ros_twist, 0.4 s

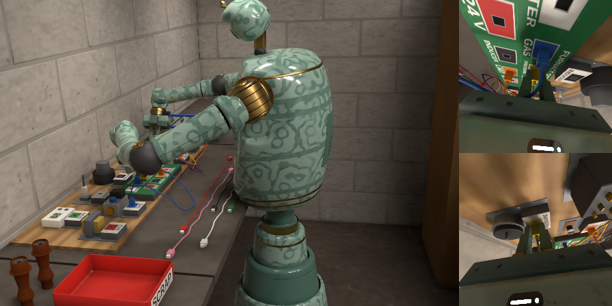R 569 -344 55, 1 57 -82, -100 3 0, 15. L 484 6 58, 1 -57 -82, 100 -1 1, 15. Base. Camera -164 1532 641, 20 -93 -31, -98 -20 -4

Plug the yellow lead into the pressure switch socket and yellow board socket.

right_twist: {linear: {x: 0.000, y: 0.000, z: 0.002}, angular: {x: 0.00, y: 0.00, z: 0.00}}
right_gripper: {position: 0.000}
left_twist: {linear: {x: 0.001, y: -0.002, z: 0.005}, angular: {x: 0.00, y: 0.00, z: 0.00}}
left_gripper: {position: 0.000}
cmd_vel: {linear: {x: 0.000, y: 0.000}, angular: {z: 0.000}}
